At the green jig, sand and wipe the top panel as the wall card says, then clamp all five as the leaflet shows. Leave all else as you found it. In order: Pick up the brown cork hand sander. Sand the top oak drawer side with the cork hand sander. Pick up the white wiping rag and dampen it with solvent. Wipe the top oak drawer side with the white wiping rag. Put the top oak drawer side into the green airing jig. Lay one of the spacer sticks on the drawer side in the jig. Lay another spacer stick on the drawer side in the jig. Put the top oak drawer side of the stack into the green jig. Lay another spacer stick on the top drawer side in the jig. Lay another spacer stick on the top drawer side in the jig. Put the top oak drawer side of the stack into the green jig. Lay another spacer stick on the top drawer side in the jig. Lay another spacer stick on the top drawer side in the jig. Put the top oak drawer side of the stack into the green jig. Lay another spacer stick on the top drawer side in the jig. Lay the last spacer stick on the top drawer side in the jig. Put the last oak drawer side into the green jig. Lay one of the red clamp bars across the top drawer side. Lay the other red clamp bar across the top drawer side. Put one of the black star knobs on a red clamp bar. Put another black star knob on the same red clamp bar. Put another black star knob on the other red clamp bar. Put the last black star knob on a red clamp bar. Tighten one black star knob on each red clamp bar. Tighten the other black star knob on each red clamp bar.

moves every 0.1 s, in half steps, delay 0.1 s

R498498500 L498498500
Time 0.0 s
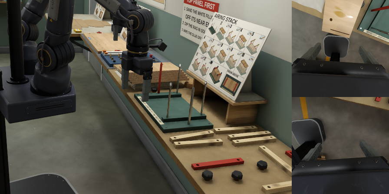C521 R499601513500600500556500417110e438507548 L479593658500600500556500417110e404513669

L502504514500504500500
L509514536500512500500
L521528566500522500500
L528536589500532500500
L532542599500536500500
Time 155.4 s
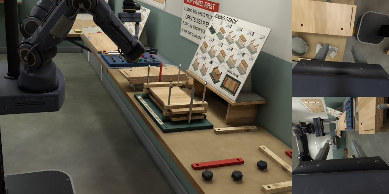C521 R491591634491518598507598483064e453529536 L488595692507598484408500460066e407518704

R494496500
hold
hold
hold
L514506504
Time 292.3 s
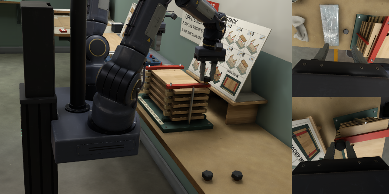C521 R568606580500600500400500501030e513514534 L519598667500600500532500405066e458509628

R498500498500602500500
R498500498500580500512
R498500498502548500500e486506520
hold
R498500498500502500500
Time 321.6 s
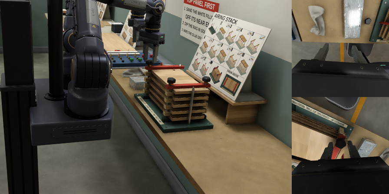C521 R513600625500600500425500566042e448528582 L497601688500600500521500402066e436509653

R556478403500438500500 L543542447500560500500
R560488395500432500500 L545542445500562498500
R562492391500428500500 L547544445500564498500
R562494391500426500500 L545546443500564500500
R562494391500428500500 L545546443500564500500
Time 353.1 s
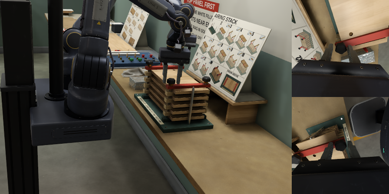C521 R533607568500600500405500470042e466509557 L548607639500600499401500485042e475526655

R496498500500382500500 L498498498500384500500
R498498498500384500500 L498498498500384500500
R498500498500386500500e529488449 L498498500500386502500
R498500498500382500500 L498498500500382500500
R498498500500382500500 L498498500500382500500
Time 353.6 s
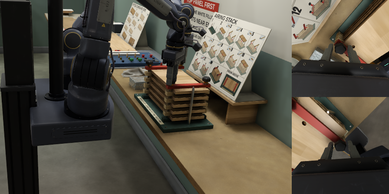C521 R533607568500600500470500405042e471505544 L548607639500600500455500411042e475523650

R498498498500384500500 L498498498500386500500
R498498498500386500500e525498464 L498498498498388500500
R498500498500386500500 L498500498498388500500
R498498500500384500500 L498500500500384500500
R498498500500384500500 L498500500500386502500
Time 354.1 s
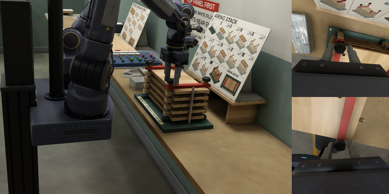C521 R533607568500600500568500427042e478504532 L548607639500600499554499416042e475520643

R498498500500384500500 L498498500500386500500
R498500500500386500500e516502482 L498498500500386500500
R498500498500384500500 L498498498500386500500
R498500498500382500500 L498498498500384500500
R498498498500384500500 L498498500500384500500
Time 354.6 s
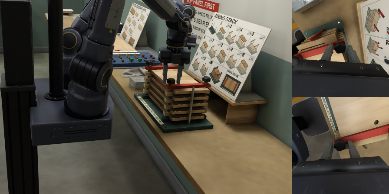C521 R533607568500600500594500533042e484505524 L548607638500600500599500515042e476518634

R498498500500384500500 L498498500500386500500e504500476
R498498500502384500500 L498500500500384500500
R498500500502384500500e510504490 L498500498500386500500
R498498500500384500500 L498498498500388500500
R498498500500384498500 L498498500500404500500
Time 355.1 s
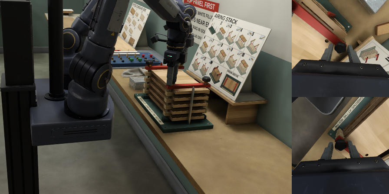C521 R533607567499600500528500596042e487506520 L548607638500600500547500588042e477517628

R498498500500388498500 L498498500500426500500
R498498500500402500500 L498498500500456500500
R498498500500422500460 L498496500500484500460
R498498500500454500460 L498498500500498500460
R498500500500484500460 L498500500500500498460
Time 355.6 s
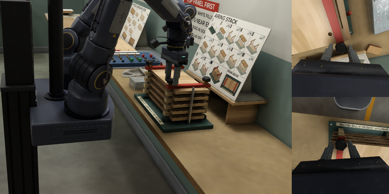C521 R533607568500600500446500584042e489507517 L549607638500600500503500600042e478517623

hold
R498500500
R498498498500500500469 L498498500500502500468
hold
hold
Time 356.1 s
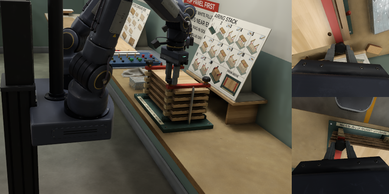C521 R533607568500600500444500583029e490507517 L548607639501600500504500600029e477517623

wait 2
R500498498500506500500 L498498498500504500500
R500498498500530500500 L498498498500528500500
R500498498500558500500 L498498498500556500500
R500498498500586500500e490496514 L498498498500584500500
R500498498500608500500 L498498498500604500500
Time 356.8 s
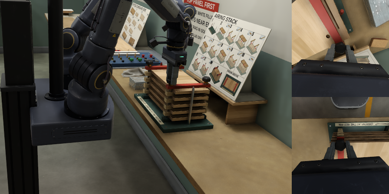C521 R533607568500600500469500595029e489507518 L548607639501600500531500595029e477517625

R500498498500614500500 L498498498500612500500
R500498498500620500500 L498498500500616500500
R500498498500620500500 L498498500500616500500
R500498498500618500500e486494522 L498498500500616498500
R500498498500616500500 L500498500500614498500
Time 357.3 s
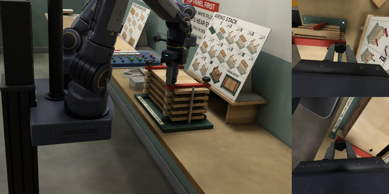C521 R533607568500600501565500576029e486506521 L548607638500600499597500524029e476518633

R500498498500620500500 L500498500500616498500
R500498498498618500500 L500498500500614498500
R500498498498620500500 L500498500500616498500
R500498498500618500500e483498530 L502498500500614498500
R500498498500620500500 L502498500500618498500
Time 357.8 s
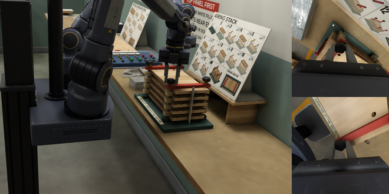C521 R533607568500600500598500480029e483504526 L548607638499600500569500428029e475519640

R500498498500616500500 L502498500500614498500
R500498498500620502500 L502498498500616498500
R500498498500618502500e479502540 L502498498498614498500
R500498498500620500500 L502498498498616498500
R500498498500618500500 L502498498498614498500
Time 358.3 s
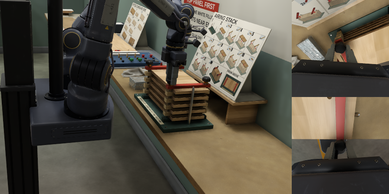C521 R533607568500600500532500405029e477504534 L548607639499600500474500404029e475522647

R502498498500620500500 L502498496498618498500
R502498498500618500500e473508555 L502498496498616498500
R502498498500618500500 L502498496498614498500
R502498498500620500500 L502498496500616498500
R500498496498618500500 L502498496500616498500e503520528
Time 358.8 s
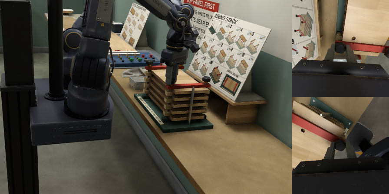C521 R533607568499600501426500433029e469506549 L548607639500600500401500484029e475525655

R500498496498618500500 L500498496500618498500
R500498496498618500500e470532575 L500498496500616498500
R500498496498620500500 L500498496500618498500
R500498496498618500500 L500498496500616500500
R500496496498618500500 L498498496500614500500
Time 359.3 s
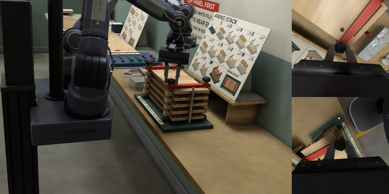C521 R533607568500600501402500522029e463512563 L548607639500600500430500571029e475529660

R500496496498618502500 L498498496500612500500
R500496496498618502500 L498498496500598500500
R500496496498614500500 L498498496500576500500
R500496496500602500500 L498498498500544500500
R500496498500578500513 L498498498500514500513
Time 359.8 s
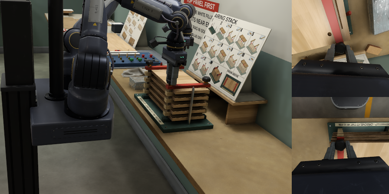C521 R533607568499600501475499597030e459526581 L548607639500600500508500600029e476533665

R500498498500548500500
hold
hold
R498498498
hold
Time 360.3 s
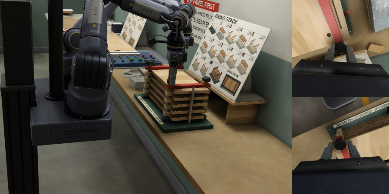C521 R533607568500600501496499600042e459528584 L548607639500600500509500600029e476533665

hold
hold
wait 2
R498500498500472500500 L498500498500474500500
R498500498500442498500 L498500498500446500500
R498498498500414498500e503466466 L498498498500418500500
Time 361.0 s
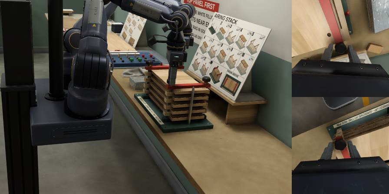C521 R533607568499600500489500599042e459527583 L548607639500600500502500600042e476533664

R498498496500398500500 L498496496500402500500
R498498498500390500500 L500498498500392500500e498488486
R498498498500388500500 L500498498500390500500
R498498498500388500500 L498498498500390500500
R498498498500386500500 L498498498500390500500
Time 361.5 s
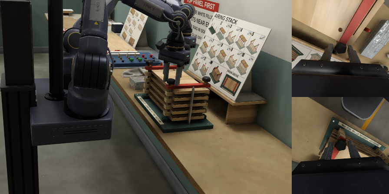C521 R533607568500600500411500545042e462515568 L548607639500600500419500559042e475529659

R500498498502384500500 L498498498500388500500
R498500498502392500500 L498498498500390500500
R500500498500408498500 L498498498500392500500
R498498500500428498500 L498498498500392500500
R498498500500458500500 L498498500500392500500
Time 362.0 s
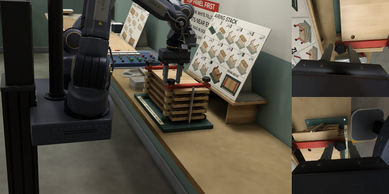C521 R533607568500600500409500459042e467508554 L548607638500600500404500472042e475525654

L498498500500392500500
L500498498500390500500
L498498498500390500500
R498498498 L498496498500406500500
R498496498500500500460 L498496500500428500460
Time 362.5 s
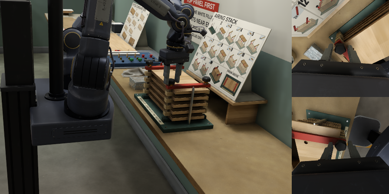C521 R533607568500600500418500443042e468507551 L548607639500600500478500402042e475521647

R498498498500500500460 L500498500500458500460
R498500500500500500460 L498500498498486500460
hold
R498500500500504500500 L498500500500506500500
R498498500500524500469e492508520 L498500498502530500469
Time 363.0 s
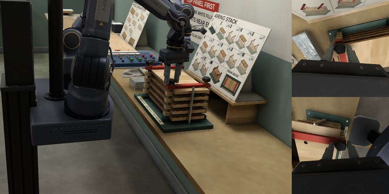C521 R533607568500600500418500443030e468507552 L548607639500600499503499400029e475521646

R500498500500550500500 L498498498500560500500
R500498500500576500500 L498498498500590500500
R500498500500596498500 L498498498500612500500
R500498500500604498500 L498498498500622500500
R500498500500602498500 L498498498500622498500
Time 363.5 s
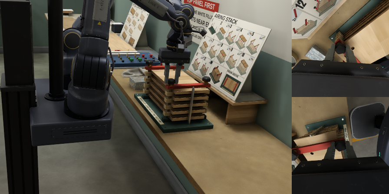C521 R533607567499600500401499488029e465511560 L548607639500600499446499416029e475523650

R500498500500590500500 L498498498500624498500e501518532
R500500500500572500500 L500498500500624498500
R500500498500542500500 L500498500500624498500
R500500498500516498500 L500498500500618498500
L500498500500604498500
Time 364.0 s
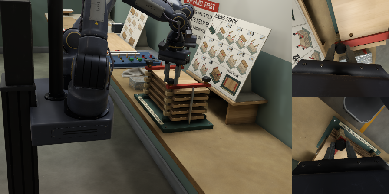C521 R533607568499600500415499553029e461517571 L548607638499600500402499520029e475528658

L500498500500582498500
L502498500500548498500
hold
hold
hold
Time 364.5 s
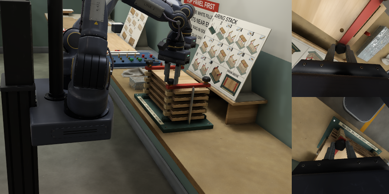C521 R533607568500600500415500553029e461517571 L548607639499600500424500565029e476529660

R500500498500522500500 L502498500500518498500
R500500498500540500500 L502498500500538498500
R500500498500550500500 L502498500500548498500
R500500498500548498500e495522530 L502498498500546498500
R500500498500534498500 L502498498500530498500
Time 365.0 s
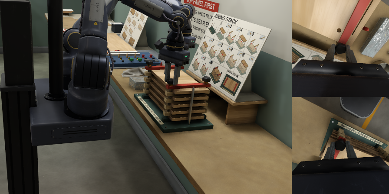C521 R533607568499600500428500570030e461519574 L548607639499600500439500580029e476530661

hold
hold
L502498498498524498500
L502498498498548498500
L502498498500560498500
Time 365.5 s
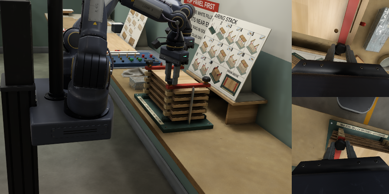C521 R533607568500600500438500579030e460521576 L548607639499600500455500589029e476531662

L502498498500556498500
L502498498498536498500
L502498498498516498500
hold
hold
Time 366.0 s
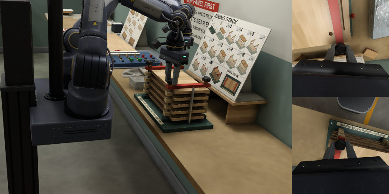C521 R533607568500600500438500579030e460521576 L548607639500600500491500600029e476532664

L502498498500502498513
hold
hold
hold
hold
